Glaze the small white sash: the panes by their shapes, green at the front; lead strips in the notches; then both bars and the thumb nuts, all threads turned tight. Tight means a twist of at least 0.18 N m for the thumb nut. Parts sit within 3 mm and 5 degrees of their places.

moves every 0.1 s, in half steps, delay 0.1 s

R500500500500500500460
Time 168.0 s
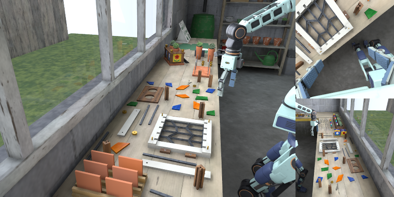C526 R596612500500600499562500579138e677509513

R501500511500494500460
R503502528500482500460
R504504552500460500460
R503506575500438500460
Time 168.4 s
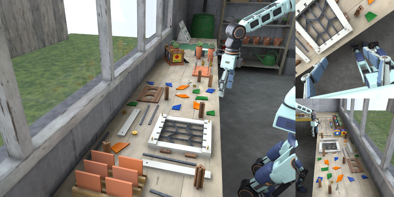C526 R596612506500600499549500587101e678508514

R506508585500422500464
R506508585500414500500
R505506579503410500500
R503506575503408500500
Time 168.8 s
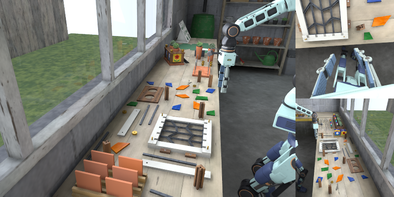C526 R598614524500600499489501599065e678509517

R503506575503408500500
R505506576500408500500
R505506579500410500500
R507510583503410500500
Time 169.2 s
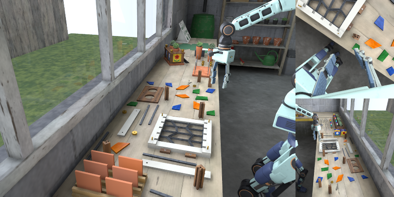C526 R598615541500600499429501570065e677510523

R507528583503416500500
R505552582501428498500e483518561
R502580561500452500500e475524568
R500602531502478501500
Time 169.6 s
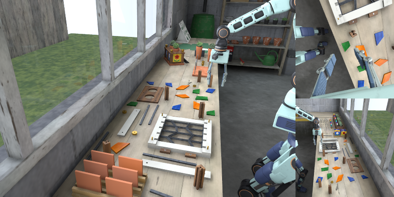C526 R600626558500600499403501526065e673513535

R501614508502492501500
R499618502
R499610502502498501500
R499596502
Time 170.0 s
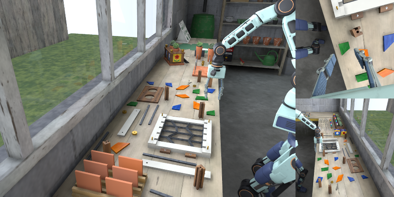C526 R600651559501600499402501522065e663521546

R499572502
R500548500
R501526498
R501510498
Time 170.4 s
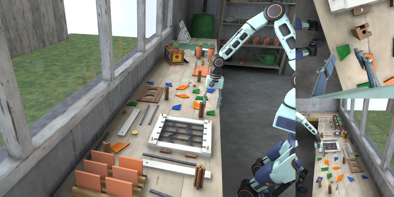C526 R600663559500600500402500522065e657526550

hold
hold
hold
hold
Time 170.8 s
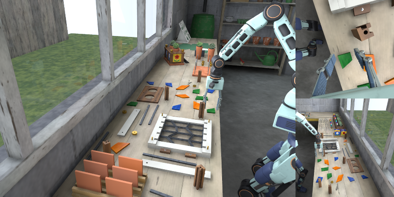C526 R600663559500600500402500522065e657526550

hold
R500496500
R500482500
R500462500
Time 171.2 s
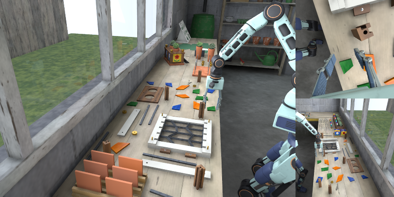C526 R600661559500600500402500522065e658525549

R500432500
R500406500
R501390498
R503384500
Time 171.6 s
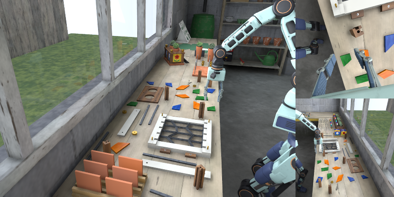C526 R600643559499600500402499522065e668518542

R504386508
R509398520498498499500
R521448551498496499500
R529504575500494497500
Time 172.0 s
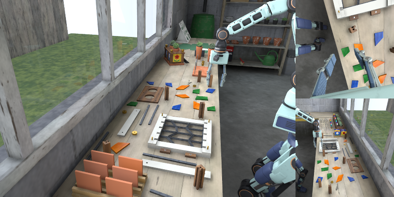C526 R602623564499600500402499520065e676513536

R521564559
R507602526500498500500
R500618503
R500618500
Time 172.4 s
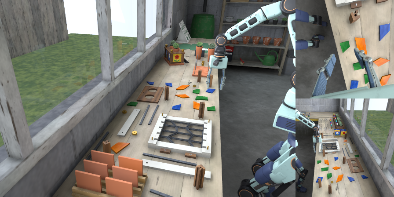C526 R605641572500600500402500518065e671519546

R498606499
R498586499
R500562500
R500540500
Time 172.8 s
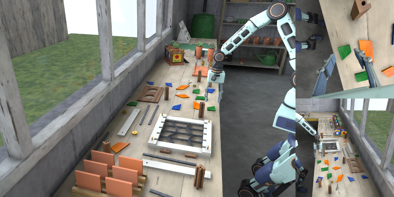C526 R605661572500600500402500518065e662526554

R500518500
hold
hold
hold
R500506500
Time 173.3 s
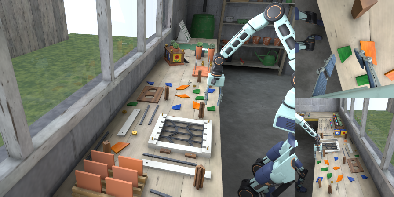C526 R605663572500600500402500518065e661527555

R502514501
R500522503
R499528504500498500500
R500526503
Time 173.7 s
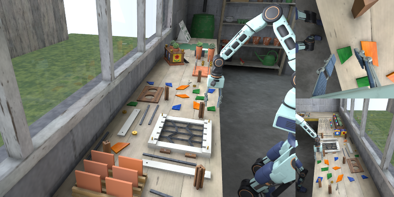C526 R605667573500600500402500518065e659530557

R502522501
R500516500
R500510500
hold
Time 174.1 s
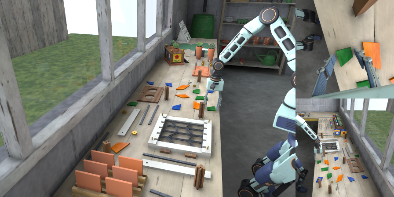C526 R605671573500600500402500517065e658531558

hold
R500500500
hold
R500500500500500500481
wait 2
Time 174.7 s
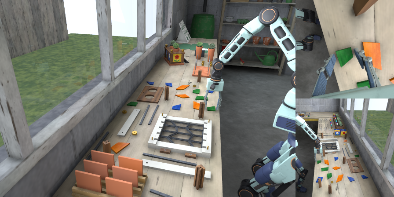C526 R605671573500600500402500517058e657531558

hold
hold
R500494500
R500480500500500500495
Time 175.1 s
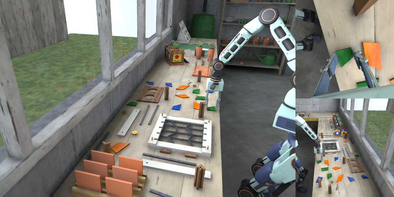C526 R605671573500600500402500517050e658531558

R498442496
R498404490500498500500
R497382487
R496378486498496499500
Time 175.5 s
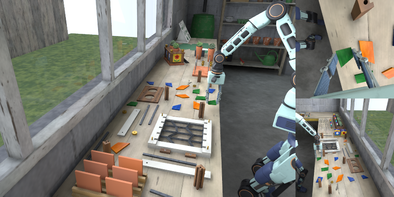C526 R604653571499600501401499517050e666522551

R494380485498496499500
R494380482498496499500
R492380478498494499500
R485388467498490499500
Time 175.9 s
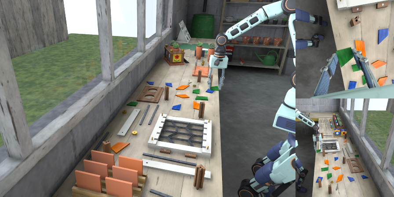C526 R603627568500600500401500513050e675514539

R473420439498478499500
R461456409500464500500
R452484391500454500500
R453500387500450500500
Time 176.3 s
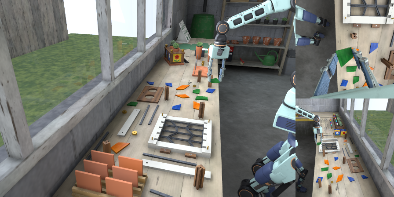C526 R595615550500600501401500489050e675512531

R452508388498446499500
R452510388498442499500
R452512388499442502500
R452518391499442502500
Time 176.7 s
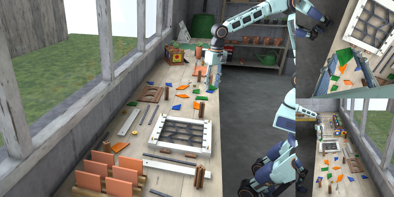C526 R585617526501600501414501449050e667514532

R454532392499442502500
R454548398499446502500
R456556399499450502500
R458556403499454502500
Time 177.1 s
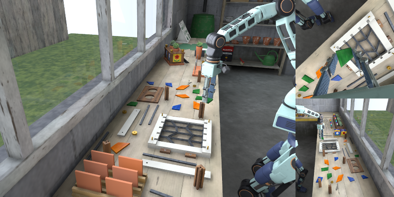C526 R575627503501600501442501419050e651522533

R459558402499458502500
R458560403499462502500
R461570411499468502500
R467582424499476502500
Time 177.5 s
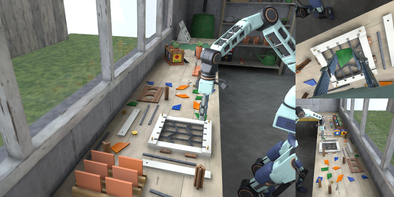C526 R567640482501600501468501405050e633534527

R477588450499486502500
R487584474499494502500
R495566491
R498542499499500502500e485522506
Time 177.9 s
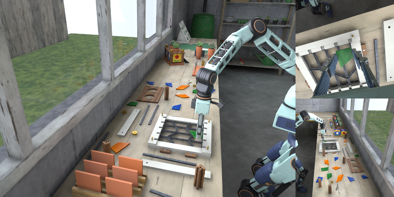C526 R564658474501600500475501403050e623545523

R500518503
R500506503
hold
hold
R503506500
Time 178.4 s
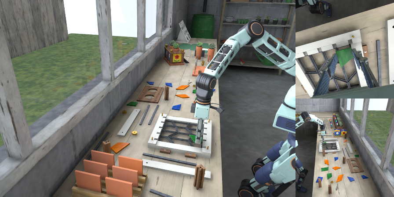C526 R564661474500600500475500403050e622546524

R504516498
R504524498
R503526500
R503522500
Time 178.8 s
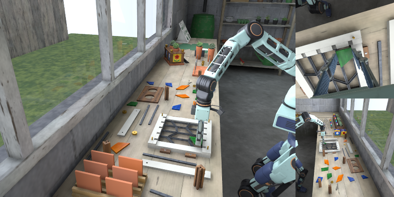C526 R564664474500600500475500403050e621548523

R501514498
R500506500
hold
hold
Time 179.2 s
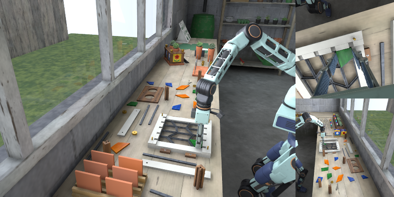C526 R564667474500600500475500403050e620549523

R500500500500500500514
hold
hold
hold
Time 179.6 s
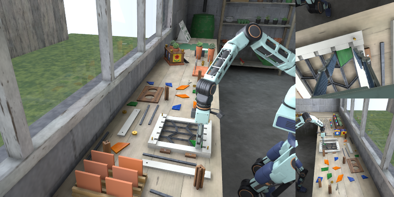C526 R564667474500600500475500403065e620549523

R500498500
R500492500
R500480503
R504446514500504500500
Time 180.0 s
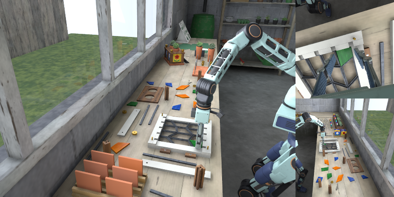C526 R564665474500600500475500403065e621548523

R508416528500510500500
R514408555500522500500
R521422579500534500500
R525442598498546499500
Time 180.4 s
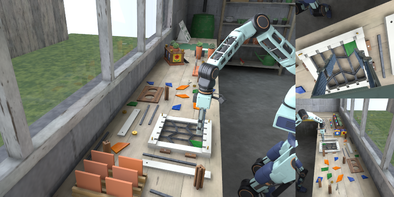C526 R567647486499600500460500409065e632535529

R528456608500554497500
R527468615501564498500
R530474615501572498500
R528476614500576500500
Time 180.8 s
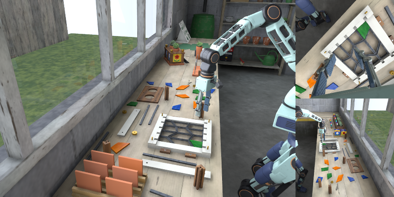C526 R573639510500600500422500437065e646526535

R527478615500580500500
R529480617500584497500
R529484617500586497500
R529492617501590498500
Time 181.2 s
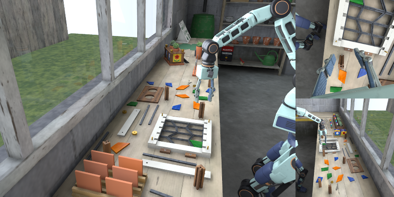C526 R579635535500600499400500494065e656521538

R530500618503592500500
R529508617500590500500
R527514615500586500500
R529520619500586500500
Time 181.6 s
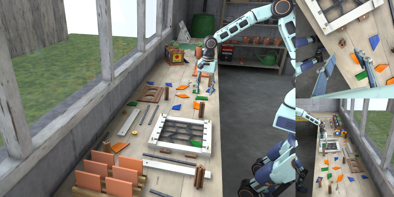C526 R586636560500600499419500558065e659521542

R529520617502584501500
R529520617501580498500
R527520615501576498500
R527522615502570501500
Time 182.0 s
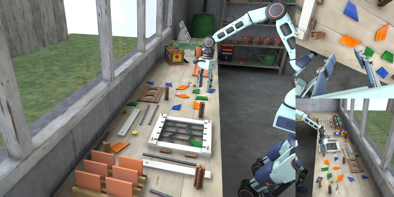C526 R592640586500600499467501594065e658525549

R528526614502562501500
R526542607500552500500
R522562596500542500500
R515574570502528501500
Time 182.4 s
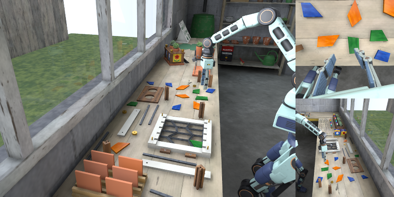C526 R597650609500600499507501600065e655534560

R510576542503516500500
R505564519
R499542504
R500518500
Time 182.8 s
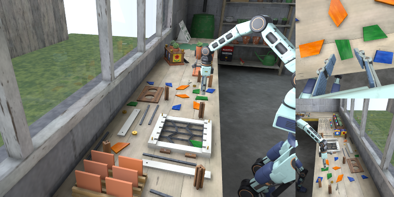C526 R599663615501600499515501599065e652542566

R501506498502500501500
hold
hold
R497504500
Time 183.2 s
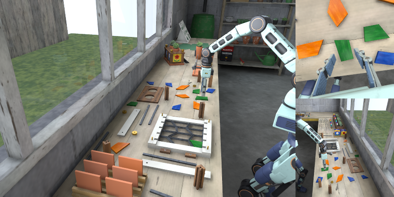C526 R599664614500600500515500599065e652542565

R497512500
R497522500
R496528502
R497526500
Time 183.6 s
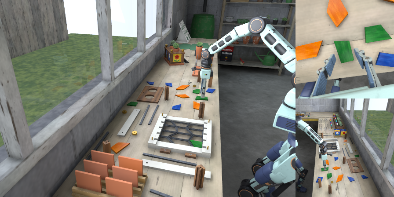C526 R598668615500600500515500599065e650545567

R500520500
R500514500
R500510500
hold
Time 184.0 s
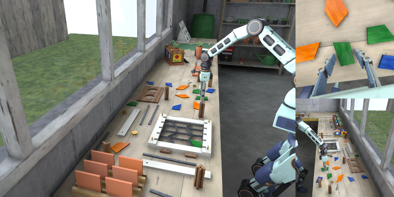C526 R598671615500600500515500599065e649546568

hold
R500500500
hold
R500500500500500500481
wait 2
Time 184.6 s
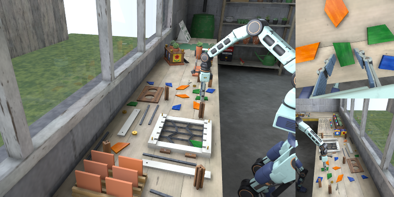C526 R598672615500600500515500599058e649546568

hold
hold
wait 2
R500492500
R500478497
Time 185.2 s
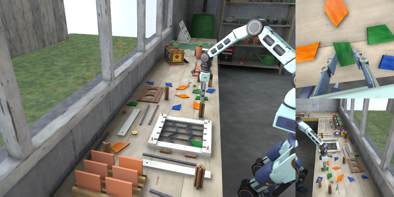C526 R598671615500600500515500599051e649546567

R496442486
R491410470
R484406440
R474418414500502500500
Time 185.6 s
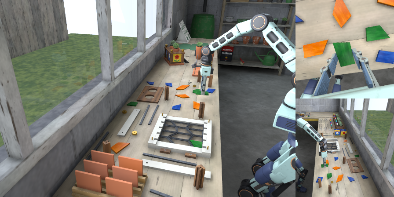C526 R596655608499600500515500599051e653536560

R472434399
R468442391498504499500
R469452389
R466454387498504499500
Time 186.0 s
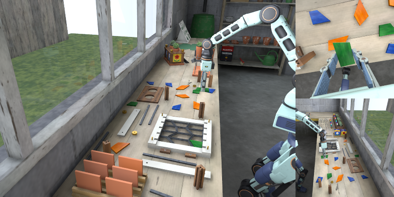C526 R590642585500600501517499598051e654525545

R468456388498504499500
R468456388498504499500
R469462387497504500500
R466468384499504502500
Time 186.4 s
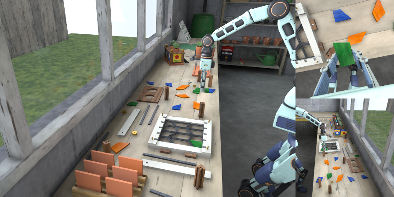C526 R583633560500600500521500598051e655520533

R464482383500504500500
R464496383498504499500
R466520387498504499500
R468544394499504502500
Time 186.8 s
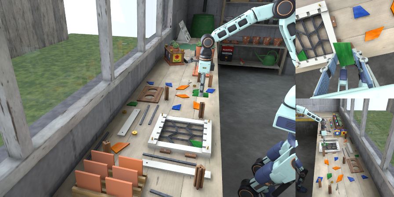C526 R575632535501600501524499597051e651519525

R473572410
R479590428
R483596445
R488588461499502502500
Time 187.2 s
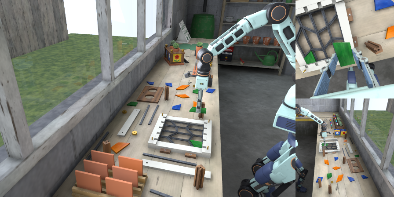C526 R570650519500600501525499597051e640526520

R495566481
R498542496
R499518502
hold
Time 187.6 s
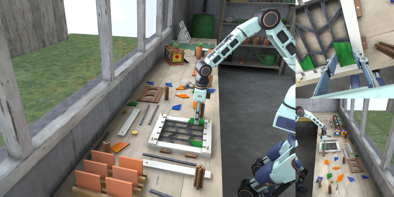C526 R569661516500600500525500597051e635531520

R500500500
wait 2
R499506502
R499516502
R499522502
